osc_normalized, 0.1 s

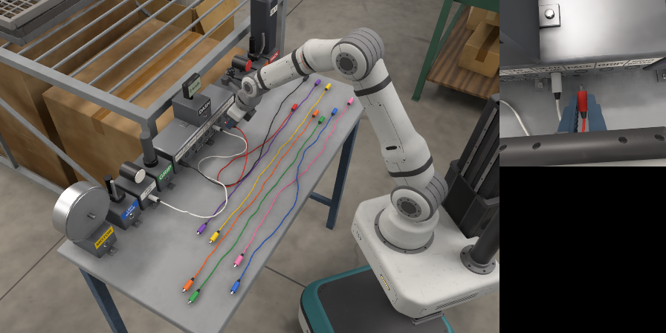R 413 -521 887, 28 -32 -91, -74 -67 0, 12. Base. Camera 711 588 1956, -21 -63 -75, -95 31 0

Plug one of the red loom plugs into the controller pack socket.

[0.021, -0.027, -0.001, 0.000, 0.000, 0.000, 0.99, 0.000, 0.000, 0.000]
